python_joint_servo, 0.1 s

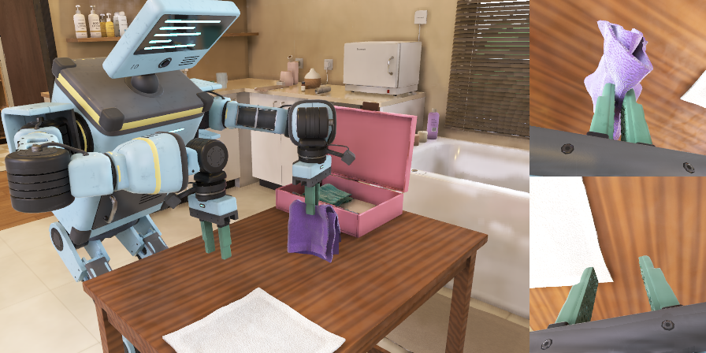R joints 126 34 -94 112 -95 87 -2, 483 -121 839, 10 -2 -99, -98 16 -10, 46. L joints 116 22 -74 83 82 -103 63, 579 112 878, 1 0 -100, 8 -100 0, 8. Torso joints 317. Base. Camera 1095 -743 1287, -58 75 -31, 80 60 -3
right.servo_j([2.197, 0.587, -1.640, 1.963, -1.652, 1.518, -0.029])
right.gripper.move(0.046)
left.servo_j([2.031, 0.393, -1.285, 1.450, 1.425, -1.793, 1.102])
left.gripper.move(0.008)
torso.move(0.317)
base.move(0.000, 0.000, 0.000)

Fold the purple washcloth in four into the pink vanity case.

left.servo_j([2.031, 0.393, -1.285, 1.450, 1.424, -1.793, 1.104])
left.gripper.move(0.005)
